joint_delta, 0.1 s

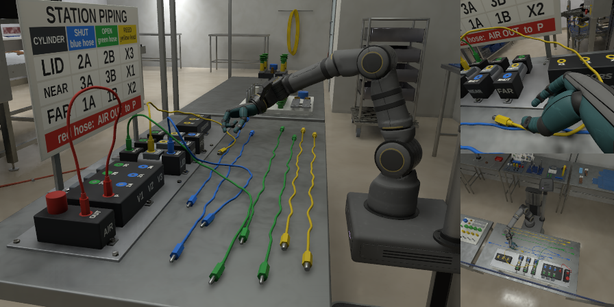R joints 27 12 4 103 70 55 -32, 535 -15 47, 10 81 -58, 99 -16 -5, 11, tips 13 23 104, 13 56 105, 6 37 62. Torso joints 350. Base. Camera 296 1127 357, 20 -93 -31, -98 -21 0

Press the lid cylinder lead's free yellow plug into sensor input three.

R471477522546531431498499t500500500i500500500m500500500 B500500500
